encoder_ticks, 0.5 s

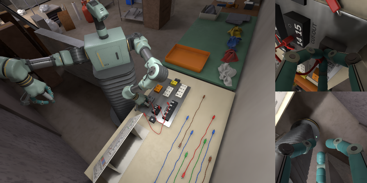R joints 132 67 -99 111 -121 145 -59, 364 -372 428, 0 1 -100, -65 -76 0, 23, tips 0 -20 147, 17 9 146, -17 9 146. L joints 95 6 -138 120 -129 95 -8, 348 180 60, 7 55 -83, -6 -83 -55, 8, tips 0 13 146, 9 1 140, -13 -2 143. Torso joints 438. Base. Camera 857 47 947, -59 8 -80, 27 96 -10
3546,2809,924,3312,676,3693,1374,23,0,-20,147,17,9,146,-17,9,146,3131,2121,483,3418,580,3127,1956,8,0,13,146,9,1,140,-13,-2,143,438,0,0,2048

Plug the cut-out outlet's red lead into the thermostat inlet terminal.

3547,2809,924,3312,676,3693,1374,23,0,-20,147,17,10,147,-17,10,147,3139,2154,493,3440,571,3105,1957,11,0,16,146,11,0,140,-14,-3,143,438,0,0,2048
